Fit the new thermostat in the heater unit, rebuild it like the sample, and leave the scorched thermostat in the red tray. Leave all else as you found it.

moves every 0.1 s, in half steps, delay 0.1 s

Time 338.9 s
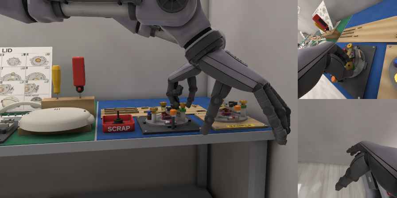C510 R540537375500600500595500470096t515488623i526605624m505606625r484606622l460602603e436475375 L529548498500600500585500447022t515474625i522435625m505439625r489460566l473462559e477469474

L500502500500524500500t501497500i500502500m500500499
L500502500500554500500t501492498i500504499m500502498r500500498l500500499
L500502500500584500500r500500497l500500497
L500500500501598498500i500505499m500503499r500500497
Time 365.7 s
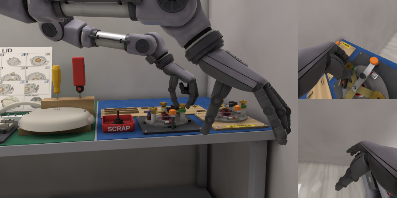C510 R541537375500600500595500470096t515488623i526605624m505606625r484606622l460602603e436475375 L530549498500600500402500521021t515473625i522437626m505437626r489460566l473463559e427482511

L499500502500510500500t501485496i499508498m500506498
L500500500500522500500m500506498r500500497l500500497
L500500500502552501500t501487497i499509498r500500497
L500500500502582501500i499509497r500500497l500500498
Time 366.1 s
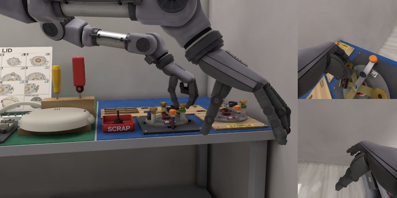C510 R541537375500600500595500470096t515488623i526605624m505606625r484606622l460602603e436475375 L529549498500600500406500534019t515471624i522436626m505437625r489460563l473463556e430480515

L500500500499596502500r500500497l500500498
L500500500499596502500t497488496r500499497l500500498
L498500499499596502500
L500498500499600502500t495488496r500499498l500499498
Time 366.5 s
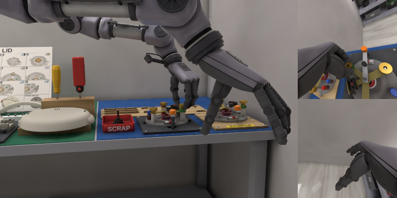C510 R540537375500600500595500470096t515488623i526605624m505606625r484606622l460602603e436475375 L529549498500600501449499586018t519470624i522437626m505438625r488459559l473463554e445475517

L502498501500600500500
L502498501499600502500
L500500500500594503500r500499499l500499499
L500500500500590503500
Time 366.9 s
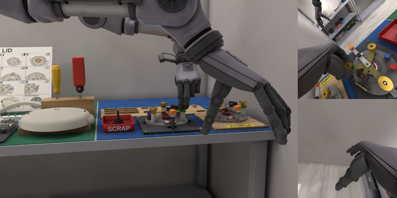C510 R540537375500600500595500470096t515488623i526605624m505606625r484606622l460602603e436475375 L530549498501600500519500598018t515470624i522436626m505438625r488459557l473462552e468469503

L496498499502560504500
L494496498503526502500t501488497i499511497m500502499r500499499l500499499
L494500501
hold
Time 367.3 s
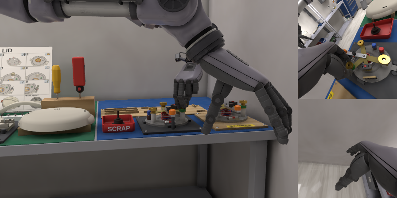C510 R541537375500600500595500470096t515488623i526605624m505606625r484606622l460602603e436475375 L530549498501600500552500585018t513471624i522436626m505440624r488457556l472460551e478464496

hold
Lt502488497i499508498m500501500
Lt501495499i500503499
Lt500501500i500499500m500500499
